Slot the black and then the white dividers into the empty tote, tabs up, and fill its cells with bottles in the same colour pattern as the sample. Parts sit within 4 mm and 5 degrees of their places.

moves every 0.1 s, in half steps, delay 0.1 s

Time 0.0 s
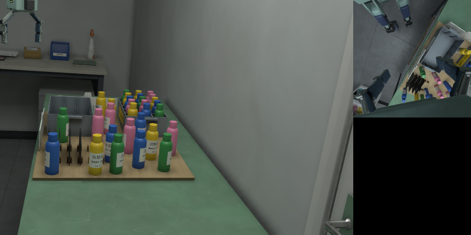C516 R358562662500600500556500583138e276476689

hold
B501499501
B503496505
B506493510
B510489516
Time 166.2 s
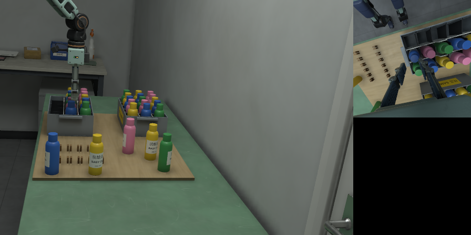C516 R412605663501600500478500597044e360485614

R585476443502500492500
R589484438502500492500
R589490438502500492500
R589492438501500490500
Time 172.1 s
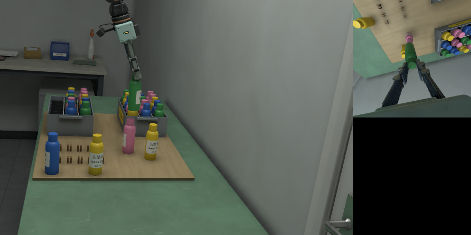C516 R471573630533594508478500597027e365488599

R426500570e456476525
R425500572
R426498570
R424498571
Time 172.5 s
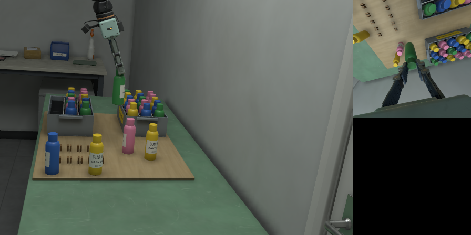C516 R453573647532594508478500597027e355482605

R425498572
R427500571
R427500569
R426500570
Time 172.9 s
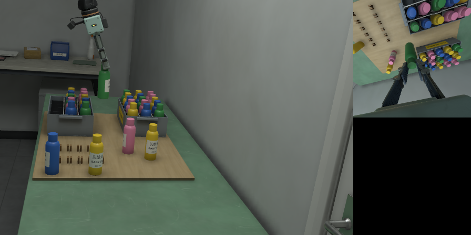C516 R437573664532594507478500597027e345479611

R424502571498500501500
R427502571
R428502570
R426504570
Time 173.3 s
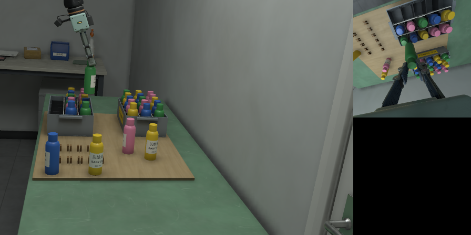C516 R420574679532594506478501598027e340477615

R426504570
R425506572
R427508571
R427510571
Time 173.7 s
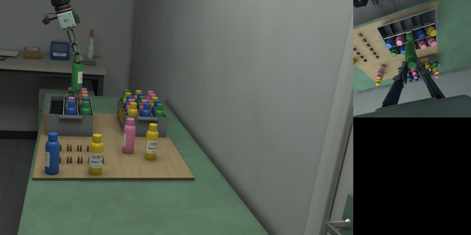C516 R404575695532594506478501598027e340478620

R424512571e522512531
R429516568
R436522563
R448530549
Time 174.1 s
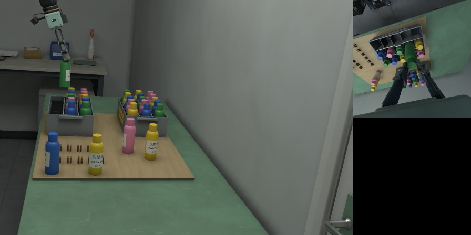C516 R388578711532594506478502598027e344480627

R465532531501500502500
R485526514
R496520505
R500512500
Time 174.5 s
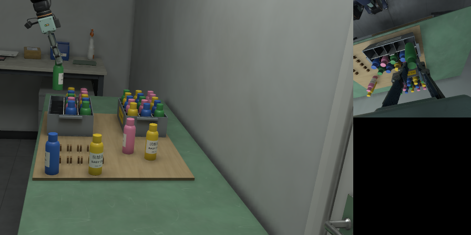C516 R380584719532595506478501598027e347483634

R499506498
hold
R500500500
hold
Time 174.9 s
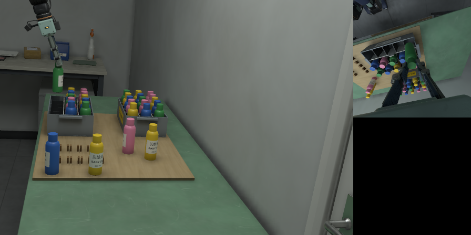C516 R380586719532595506478501598027e348484635

hold
R500514500
R498530501502500499500
R498552501
R500568500
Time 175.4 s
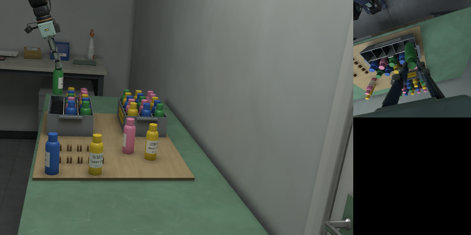C516 R380590719532595507478501598027e349484636

R500578500
R500576500
R499566498
R500550500e521520522
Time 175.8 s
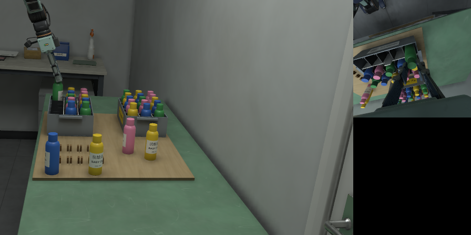C516 R380606719532594507478501598027e353489642

R498532501
R500518500
R500510500
hold
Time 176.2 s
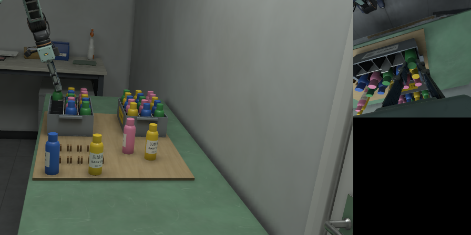C516 R380614719532594507478501598027e356492646

R500502500
hold
hold
R500500500
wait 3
R500500500500500500511
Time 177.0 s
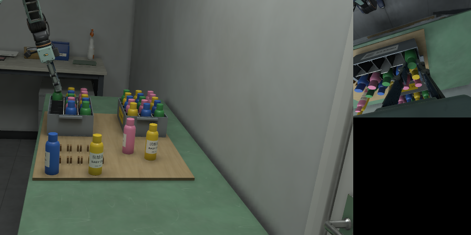C516 R380615719532594507478500598027e356492646

R500502500
hold
hold
hold
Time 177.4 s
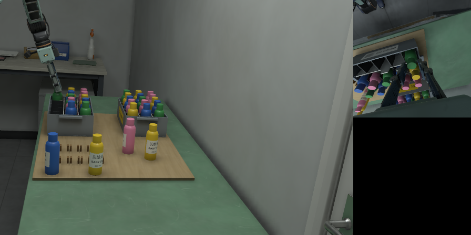C516 R380615719532594507478500598038e356492647

R500498500
R500492500
R500478500
R507462493
R523446481499500503500
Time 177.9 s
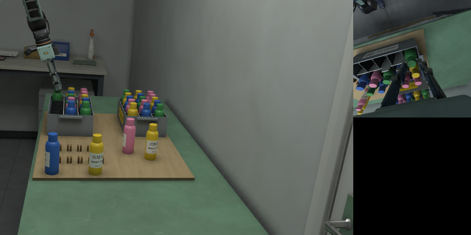C516 R380612719532594507478500598038e355491645

R540444466499500503506
R562456448499500503500
R572474439
R578484433499500503500
